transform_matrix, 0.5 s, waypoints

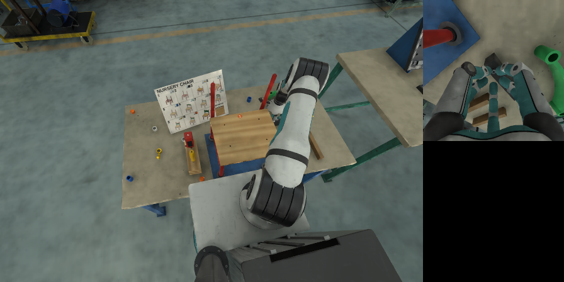R 580 -336 92, 0 0 -100, -2 -100 0, 23, tips 0 -19 146, 19 -6 145, 12 16 145, -11 16 146, -18 -6 146. Base. Head -12 62. Camera 6 171 1033, 46 -10 -88, -21 -98 0
matrix: 1.000 -0.015 -0.004 0.580 -0.015 -1.000 0.003 -0.336 -0.004 -0.003 -1.000 0.092; gripper: 0.023; thumb: 0.000 -0.019 0.146; index: 0.019 -0.006 0.145; middle: 0.012 0.016 0.145; ring: -0.011 0.016 0.146; little: -0.018 -0.006 0.146
base: 0.000 0.000 0.000
head: -0.210 1.082

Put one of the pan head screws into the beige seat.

matrix: 1.000 -0.015 -0.001 0.580 -0.015 -1.000 0.005 -0.335 -0.002 -0.005 -1.000 0.066; gripper: 0.016; thumb: 0.000 -0.017 0.147; index: 0.017 -0.006 0.147; middle: 0.011 0.014 0.146; ring: -0.010 0.014 0.147; little: -0.016 -0.006 0.147
head: -0.208 1.082
